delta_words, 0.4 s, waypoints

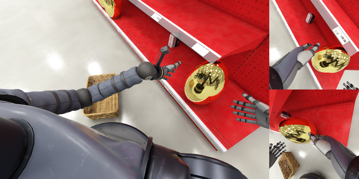R 377 488 223, -84 38 39, 54 66 52, 30, tips 69 88 87, 32 128 112, 6 137 119, -21 132 109, -45 109 98. L 198 491 399, 86 46 -22, -1 -42 -91, 33, tips 69 -87 86, 32 -131 109, 6 -140 115, -21 -132 109, -46 -111 95. Camera 889, -5 82 56, 100 6 0

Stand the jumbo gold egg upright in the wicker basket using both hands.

R right 26 down 32 away 34 cw 4 tipleft 6 open 1t500500500i501503497m500504496r500500500l500502497 L right 57 down 31 away 15 tipnear 3 ccw 3 tipright 5 close 1t501499500i500500500m500499500r500500500l500500500
